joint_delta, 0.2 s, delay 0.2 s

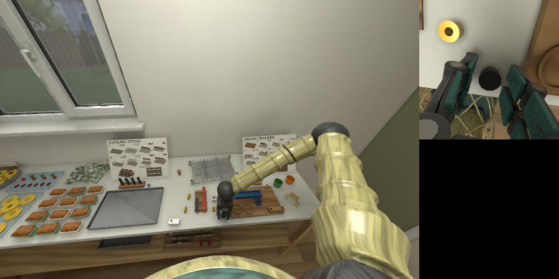R joints 94 51 45 129 63 57 105, 483 -219 43, -1 0 -100, -34 -94 1, 39. Torso joints 825. Base. Camera 134 -27 868, 77 -24 -60, -30 -95 0

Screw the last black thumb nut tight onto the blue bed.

R497499499499497498502478 B500500500
